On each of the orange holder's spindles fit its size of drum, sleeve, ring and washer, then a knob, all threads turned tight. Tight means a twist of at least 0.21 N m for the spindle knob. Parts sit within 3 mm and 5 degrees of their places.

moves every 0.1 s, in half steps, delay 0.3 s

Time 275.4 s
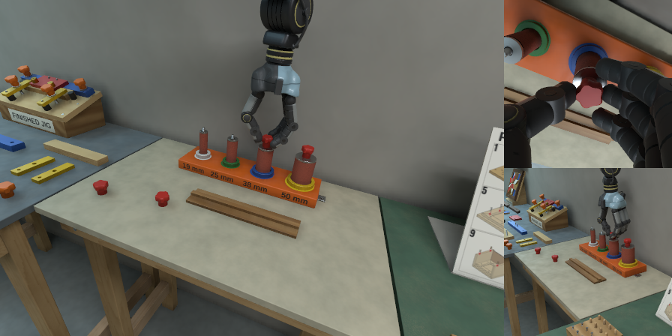C529 R517560404500600500600500501024t500477676i530516676m500525679r470516676e457416337

R500500500500420500500t500497500i500504500m500502499r500504500
R500500498500400498500t500495500i500508501m500505499r500508501
R500500498500394498500t500495500i500508501r500509501
R500500500498394500500i500507501m500502499r500507501
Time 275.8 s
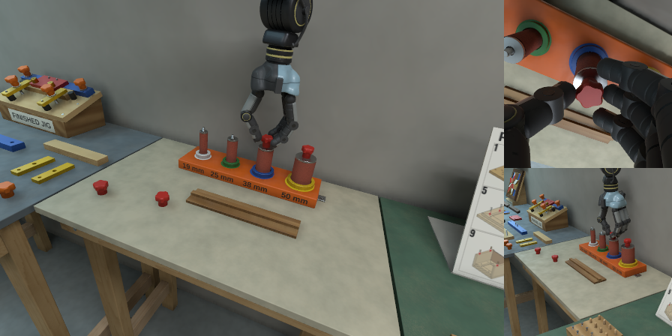C529 R517559404500600500599500512028t500475676i530517676m500526679r470518676e458416336

R502500500498394500500i500505501m500499500r500505501
R500500500498396500500i500503501
R498500498500396500500e544504467
R500500498500396502500
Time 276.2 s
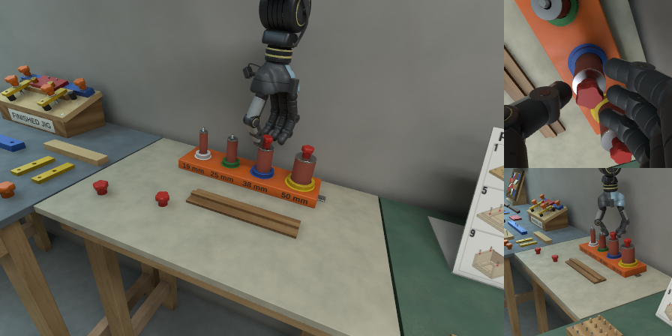C529 R517559404501600500567499574037t500470676i530525677m500530678r470526677e465415331

R502502498500394502500
R500502500498394500500
R498500500500396500500
R500498500500396500500
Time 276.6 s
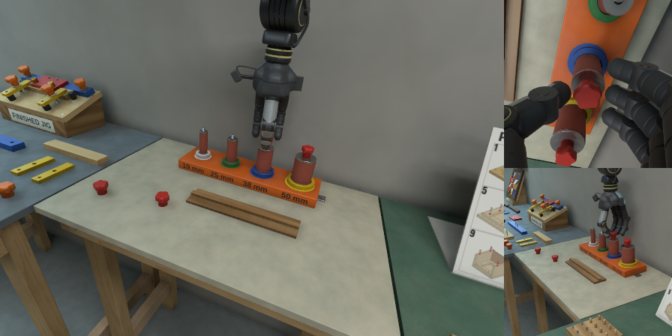C529 R517559404500600500499500600036t500470676i530528678m500529678r470528678e473416325

R502500498500396500500
R500502500498396500500
R498502500498398500500
R500500500500400500500e542522469
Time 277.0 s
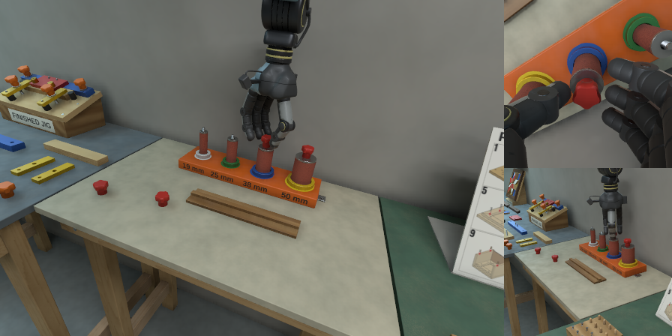C529 R517559404500600500439500579036t500470676i530528678m500529678r470528678e481418319

R500500500500400500500
R500500498500400500500
R500500500498398500500
R498502500498398502500
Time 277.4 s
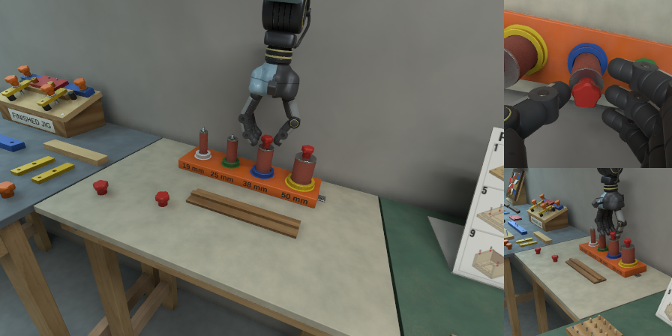C529 R517559404501600500401501510036t500470676i530528678m500529678r470528678e488422314

R500502500498400502500t500502500i500499500m500497500r500499500
R500502500500402502500t500505500i500496500m500494499r500495500
R500500500500402500500m500494499r500492500e538530472
R500500500500424500500t500505500i500496500m500495500r500496500
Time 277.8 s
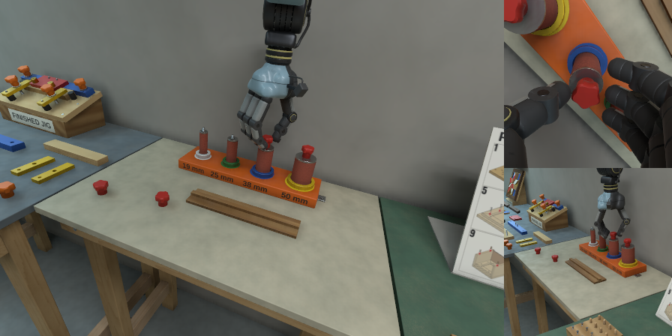C529 R517559404501600500418500443036t500470676i530528678m500529678r470528678e496427309

R500500500500460500500t500499500i500496500m500496500r500496500
Ri500496500m500496500r500497500
Ri500496500m500501500
Rt500504499i500501500m500499500r500501500
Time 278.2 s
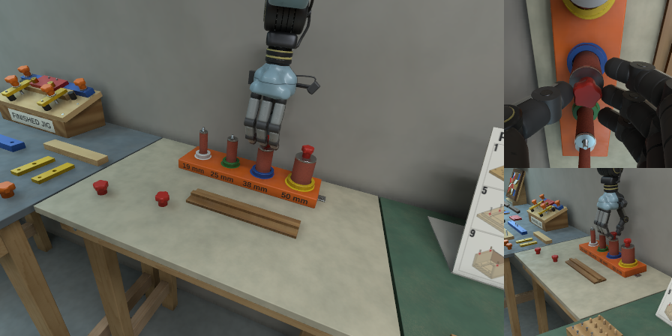C529 R517559404500600500469500405027t500473676i530524678m500523678r470522678e503432304

R500500500500506500500t500509498i500499499m500497499r500499499
R498500500500538500500t500513496i500497498m500494498r500497498
R498500500502574500500m500493498r500496499
R498500500502596500500
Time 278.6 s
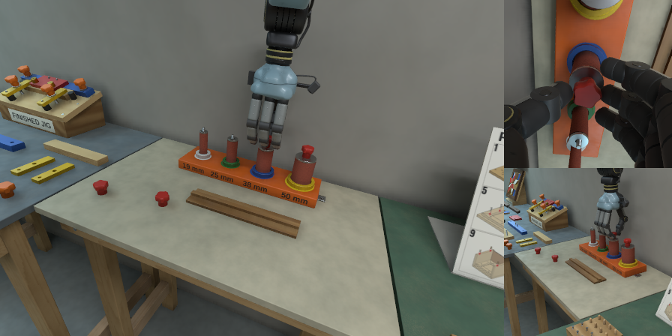C529 R517559404500600500474500403028t500472676i530521678m500523678r470520678e503433304

R498500498500602500500t500510497
R498500498500604500500i500499500m500493498
R498498498500604500500
R498498498500602500500e465476524
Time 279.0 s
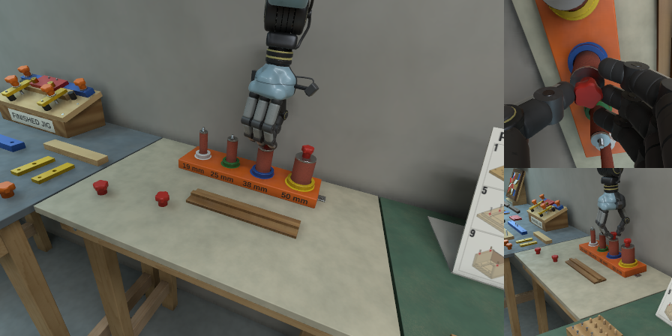C529 R517560404500600501437501422024t500475675i530518676m500522678r470517676e499429307

R498498498500602500500
R498498498500604500500
R496498498500604498500t500511497m500492498r500499500
R496498498500606498500
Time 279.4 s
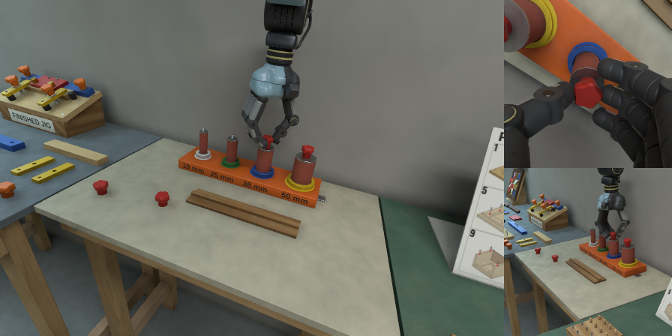C529 R517560404500600500402500482024t500475675i530518676m500522678r470517676e492424312

R496498498500606500500
R496498500500608500500
R496498500500608500500i500499500m500491497e463488526
R496496500500608500500i500498500m500489497r500499499
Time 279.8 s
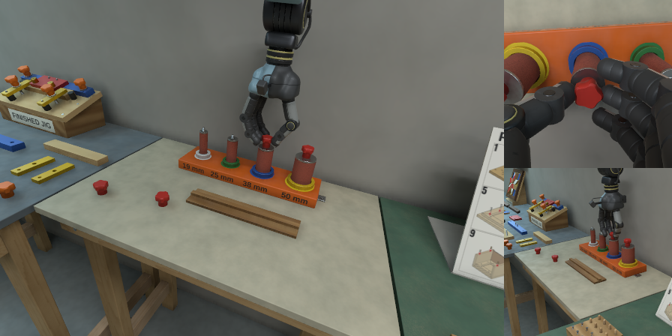C529 R517560404500600500414500551024t500476676i530517676m500523678r470516676e484420318

R496496500502606500500
R496496502502606500500
R496496502500608500500
R496496503500608500500
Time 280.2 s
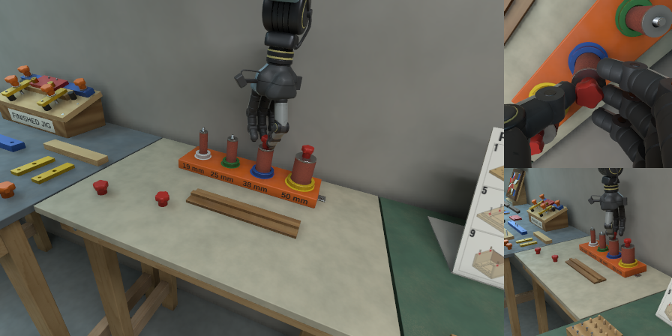C529 R517560404500600500472500596024t500477676i530517676m500524678r470516676e477418323

R496496503500608500500
R496496503500608500500
R498496504500608500500
R498496504500608500500
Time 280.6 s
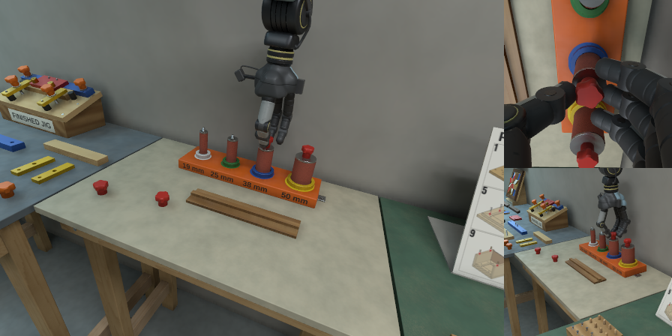C529 R517560403500600500544500590024t500477676i530516676m500523679r470515676e468416328

R498496504502606500500
R498496504502584500500t500505498m500494498
Rt500499500m500499500
R500496502i500501500m500501500r500501500
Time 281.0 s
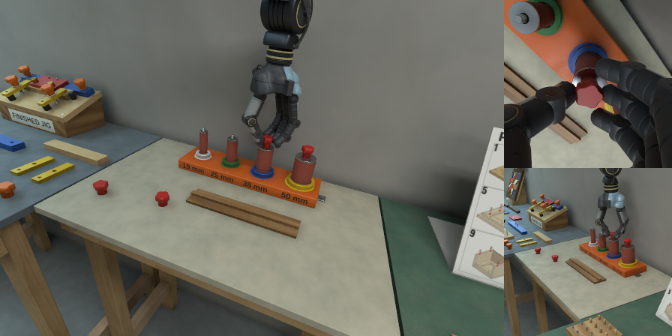C529 R517560403500600500593500536024t500477676i530516676m500524679r470515676e460416335

R500496502500498500500
R500498500498474500500t500499500i500502500r500502500
R500500500498436500500t500498500i500502500m500501499r500502500e527498479
R500500498500406500500t500495500i500506500m500504499r500506500
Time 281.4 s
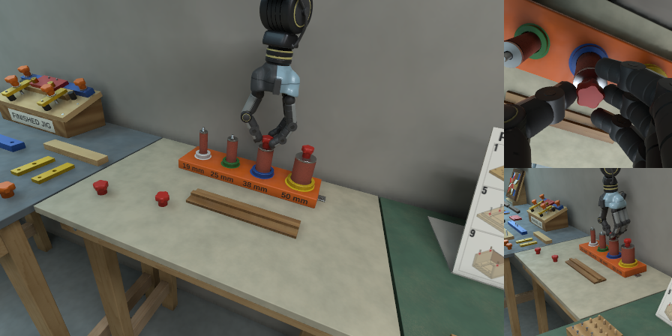C529 R517560404500600501600500500026t500476676i530516676m500525679r470515676e456416337

R502500498500396500500t500494500i500509501m500505499r500509501
R500500500500394500500i500509502m500503500r500509502
R498500502500394500500i500507502m500500499r500507502
R500500498500396500500m500499500
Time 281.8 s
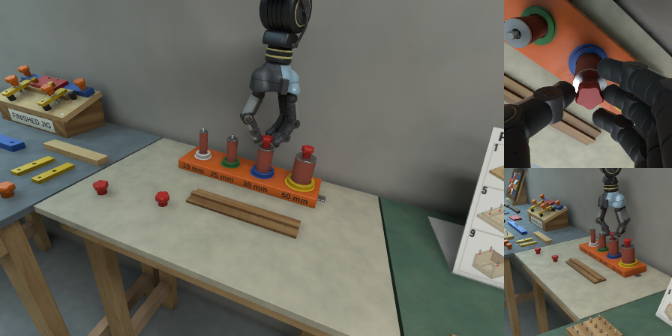C529 R517560404500600500593500537030t500474676i530518676m500527679r470518676e461416334

R500500498498396500500r500503501
R500500500498396500500m500499500
R500502500500394500500i500501500
R500500498500396500500
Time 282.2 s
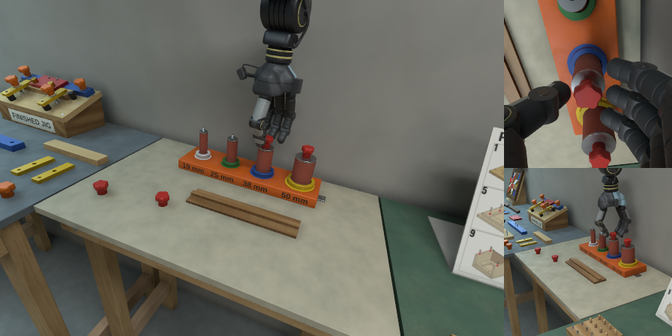C529 R517560404500600500544499590037t500469676i530527678m500529678r470527677e468416328

R500500498500396500500e544510469
R500500502498396500500
R500502500498394500500
R500502500500394500500
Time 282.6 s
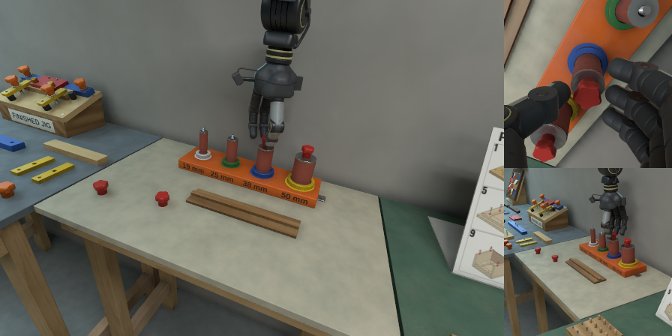C529 R517560404500600500472500596036t500469676i530528678m500529678r470528678e475417323

R498500500500398502500
R500500498500400502500
R500500500498400500500e542522471
R500502500500398500500
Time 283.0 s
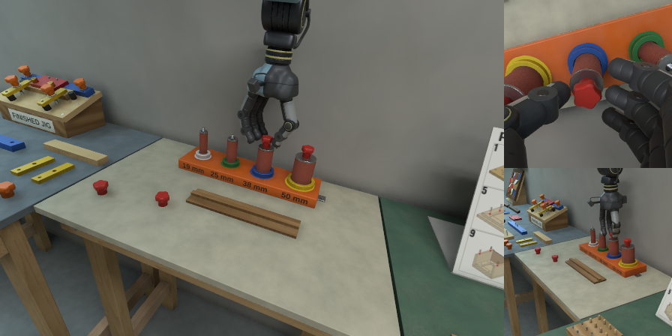C529 R517560404501600500414501552036t500469676i530528678m500529678r470528678e484420318

R500500500500398500500
R500502498500400500500
R500500500498400500500t500501500
R498500500498400500500t500504500i500496500m500496500r500496500
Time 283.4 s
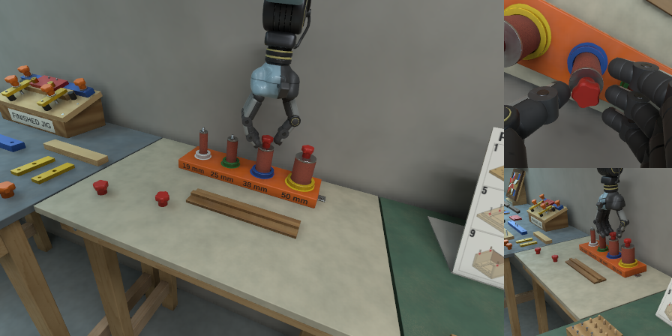C529 R517560404500600500401500483036t500469676i530528678m500529678r470528678e492424312

R500500500500402502500t500505500i500495500m500495500r500495500
R500502498500410502500t500505500i500495500r500495500
R500502500500442500500t500501500i500495500m500495500r500495500
R498500500500476500500t500499500i500495500m500495500r500495500
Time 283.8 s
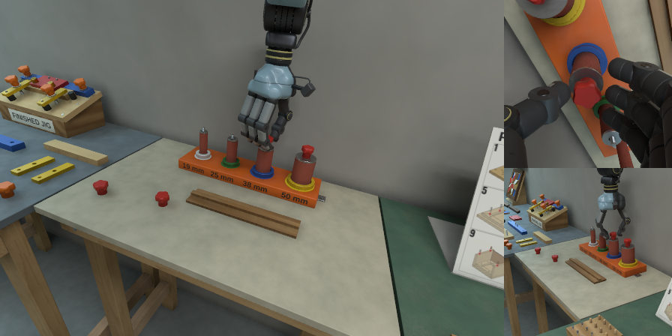C529 R517560404501600500436500423035t500470676i530528678m500528678r470528678e499429307

Rt500499500m500495500
Rt500505498i500499499m500499499r500499499
Rt500510497i500499499m500498499r500498499
R500500502500522500500t500514495i500497498m500496498r500497498
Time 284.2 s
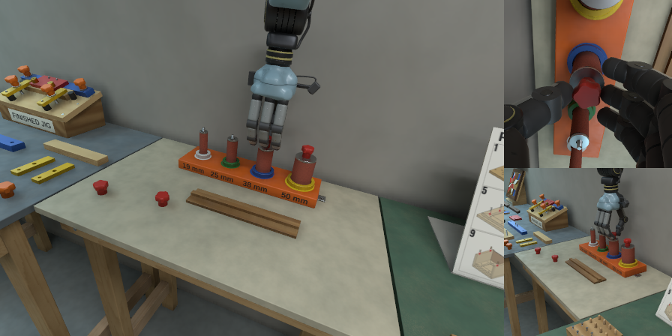C529 R517560404500600500474500403027t500472676i530522678m500523678r470522678e503432304

R500500500500558500500t500512496e484486512
R500500498500588498500t500511497i500497499m500494498r500497499
R498500498500600498500
R498498498500602500500
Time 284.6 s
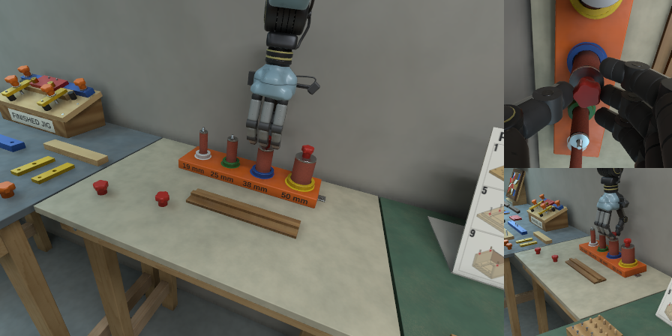C529 R517560404500600500470500405025t500475675i530519677m500522678r470519677e503432304

R498498498502602500500
R498498498502600500500
R498498496500602500500i500499500m500492498e465478522
R498498498500604500500
